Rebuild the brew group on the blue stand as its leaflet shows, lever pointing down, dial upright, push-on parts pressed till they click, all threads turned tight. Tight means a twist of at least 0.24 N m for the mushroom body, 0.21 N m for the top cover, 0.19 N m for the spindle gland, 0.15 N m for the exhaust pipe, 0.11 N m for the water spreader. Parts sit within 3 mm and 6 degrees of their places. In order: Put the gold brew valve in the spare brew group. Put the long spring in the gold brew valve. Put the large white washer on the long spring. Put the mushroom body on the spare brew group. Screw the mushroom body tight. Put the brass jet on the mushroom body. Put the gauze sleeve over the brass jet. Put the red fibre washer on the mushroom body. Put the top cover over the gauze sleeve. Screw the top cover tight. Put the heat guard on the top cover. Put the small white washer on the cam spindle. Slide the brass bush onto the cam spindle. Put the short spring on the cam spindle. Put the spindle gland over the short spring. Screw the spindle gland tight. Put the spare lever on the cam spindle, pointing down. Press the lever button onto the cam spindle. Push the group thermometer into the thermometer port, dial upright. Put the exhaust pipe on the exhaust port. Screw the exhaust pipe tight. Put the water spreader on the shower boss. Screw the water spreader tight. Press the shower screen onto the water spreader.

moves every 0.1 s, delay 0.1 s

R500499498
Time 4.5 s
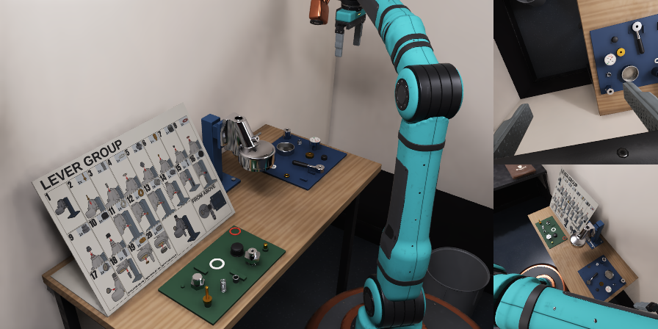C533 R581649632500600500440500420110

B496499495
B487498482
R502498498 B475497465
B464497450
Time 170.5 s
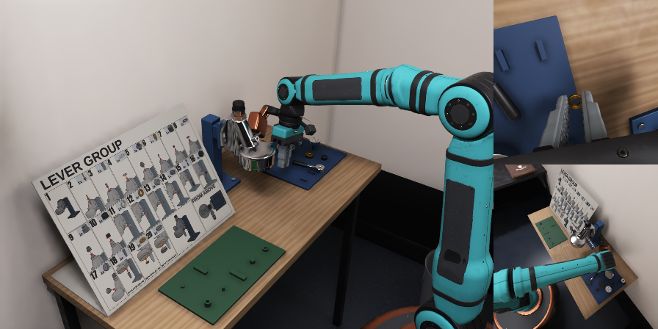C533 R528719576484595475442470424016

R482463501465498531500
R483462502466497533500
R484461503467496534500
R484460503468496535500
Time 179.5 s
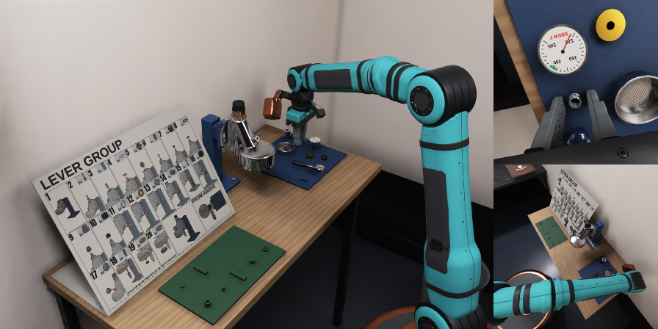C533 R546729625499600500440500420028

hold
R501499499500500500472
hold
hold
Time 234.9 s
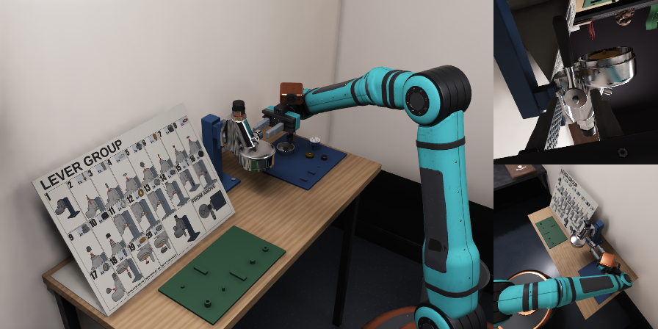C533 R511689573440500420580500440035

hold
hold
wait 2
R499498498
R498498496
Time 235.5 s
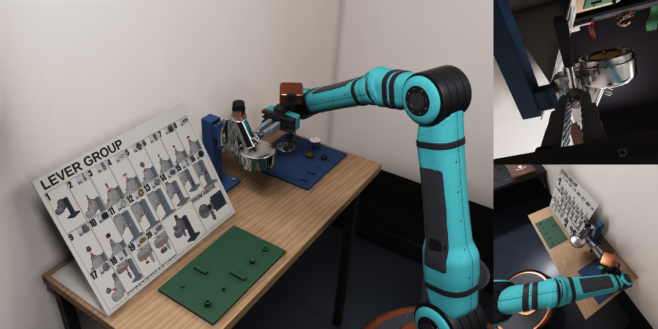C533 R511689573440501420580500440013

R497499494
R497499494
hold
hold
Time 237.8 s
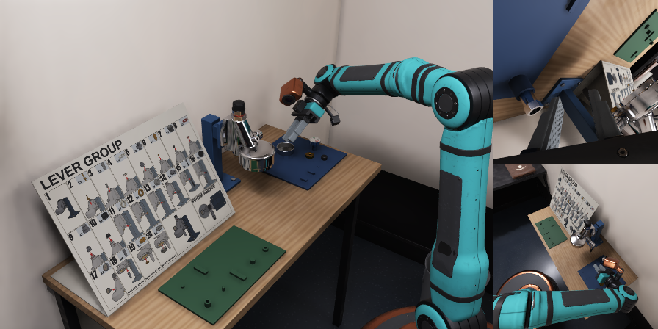C533 R536706587444568452520455413032

R544525519512529459500
R546524520514530460500
R547524520515530462500
R545522519516528466500
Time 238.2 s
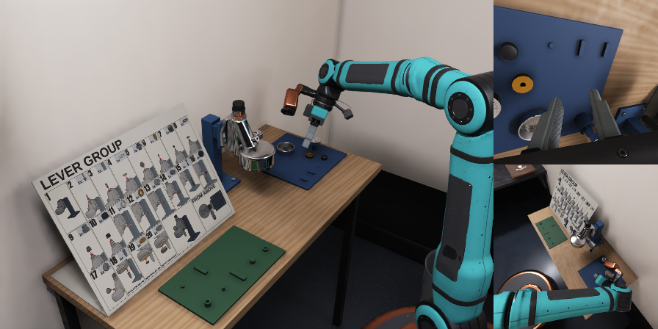C533 R551715594471593478470470410032

R540519518515525471500
R531514514513519478500
R522510510510514484500
R512505505
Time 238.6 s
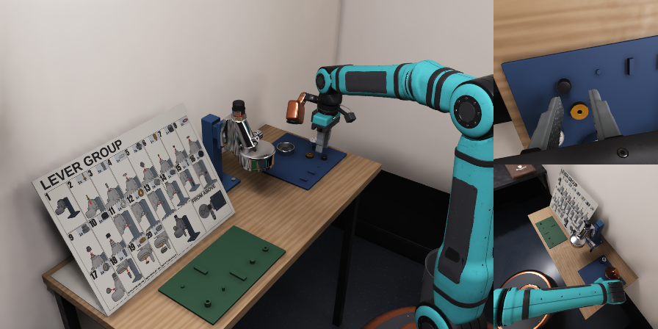C533 R562720600494600496444493418032

R505502501503503496500
hold
hold
hold
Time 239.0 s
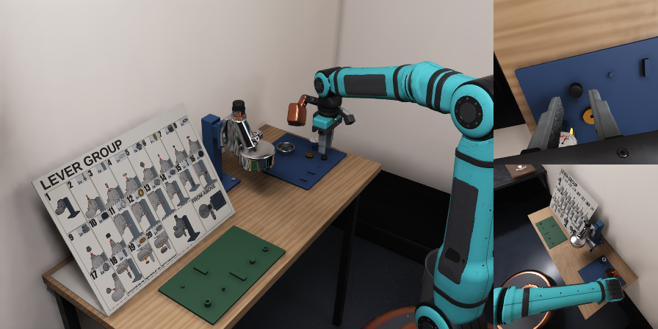C533 R564721601500600500440500420032

R500506499
R500512499
R500516499
R500515499
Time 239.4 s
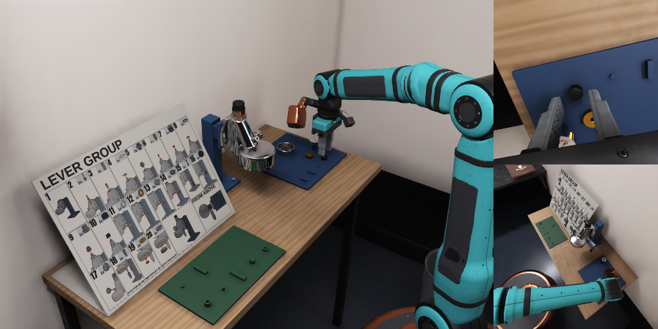C533 R564725601500600500440500420032

R500512499
R500509499
hold
R501502499
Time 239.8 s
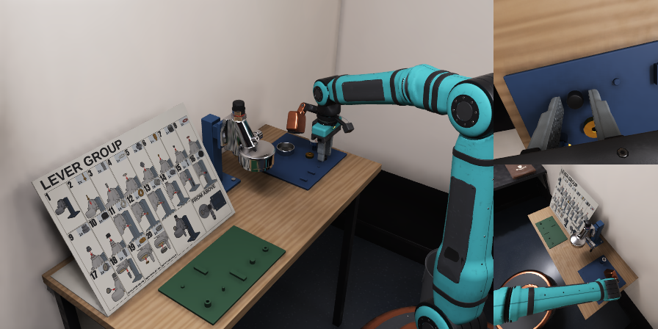C533 R564728601500600500440500420032

hold
R500499499500500500468
R500499499
hold
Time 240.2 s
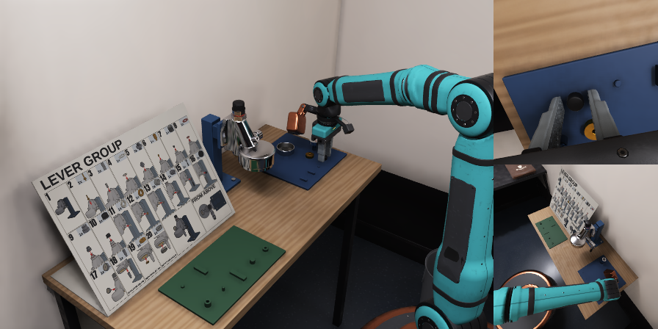C533 R564729600500600500440500420019

hold
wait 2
R499491499
R495483497497500502500
R485476493491500508500
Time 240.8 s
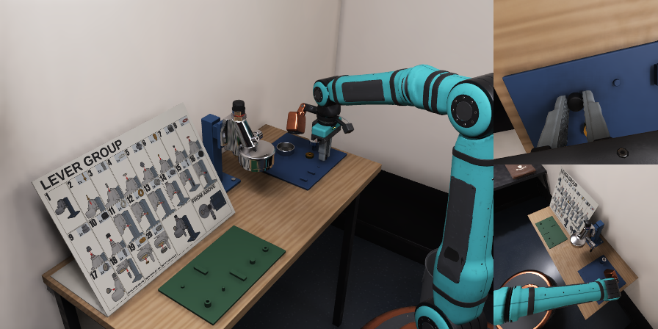C533 R564728600500600500440499420019

R473473487484500515500
R461471482476500522500
R453468478470499528500
R450466477467498531500
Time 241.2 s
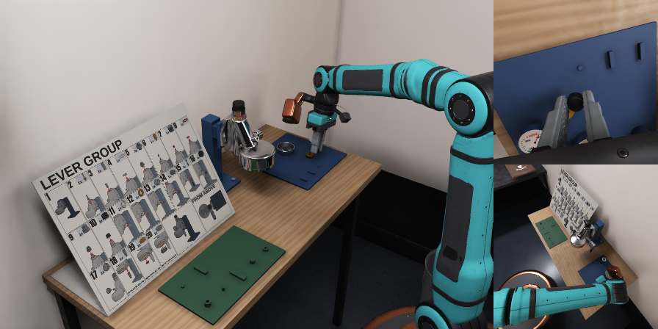C533 R552718595478595476444468424019

R450464478465496533500
R451463478465495533500
R453463479465495533500
R454461480466494534500
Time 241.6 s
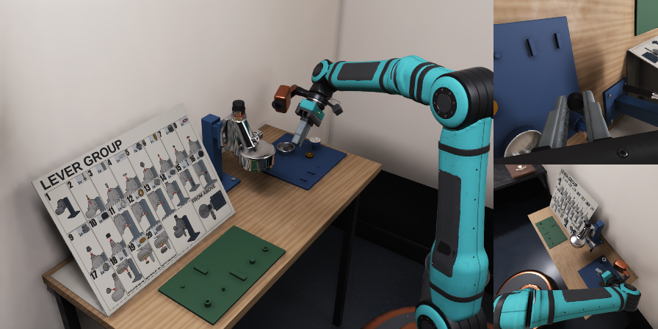C533 R535706587450564442468424443019

R456461481467494534500
R458462482469494533500
R462466482471495531500
R468474482478496523500
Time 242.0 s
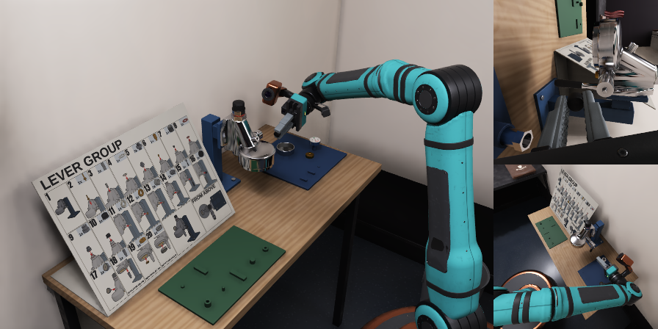C533 R521693581439518423504404474019

R475484481486497515500
R482491481
R486496482
R490498486499500501500
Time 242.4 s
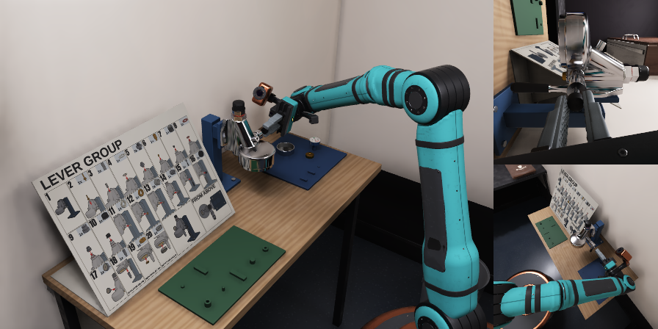C533 R513689575440501420517402486019

R493499490
hold
hold
hold
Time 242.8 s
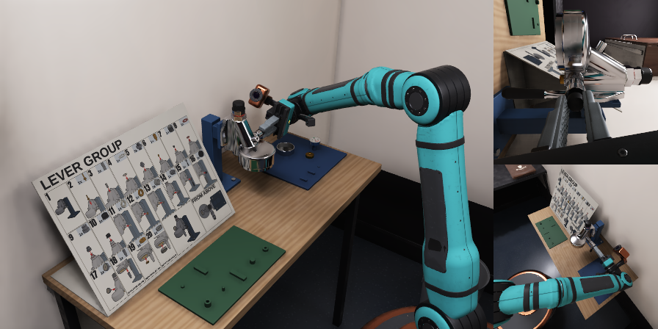C533 R511689573440500420518402487019

hold
R499499497
R497499494
R495499492
R495499492
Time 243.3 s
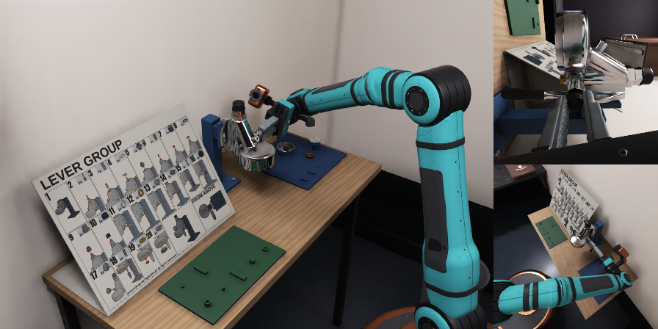C533 R511689572440500420518402487019

hold
hold
R498499496
R500499499
R502499501
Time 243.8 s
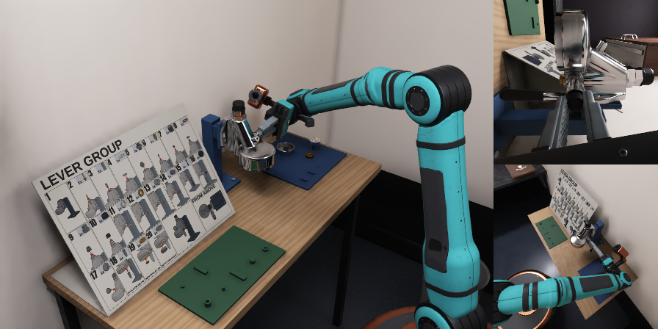C533 R511689572440500420518402487019

R503499502
hold
R502499502
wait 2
R501499500
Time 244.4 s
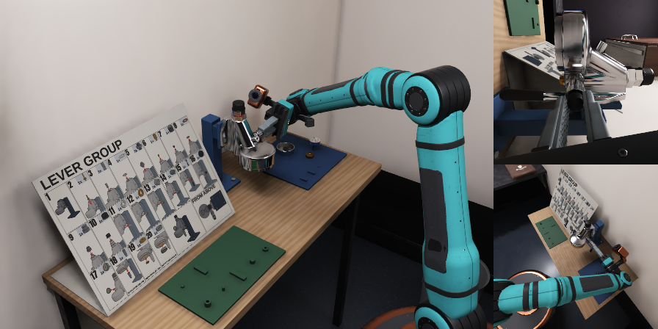C533 R511689572440500420518402487019

R500499498500501500510
R500499498500501500509
R500499498
hold
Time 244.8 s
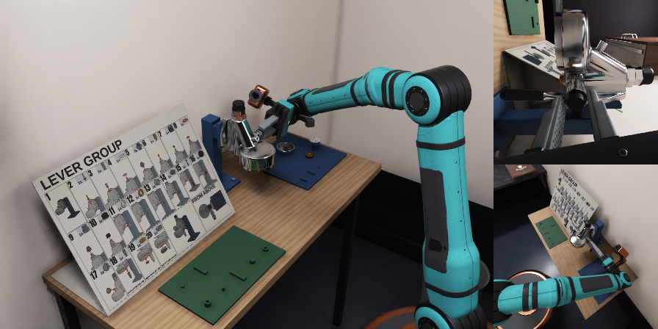C533 R511689572440500420518402487028

hold
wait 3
R506499507501500500524
R513500515502500499500
R522506524508501492500
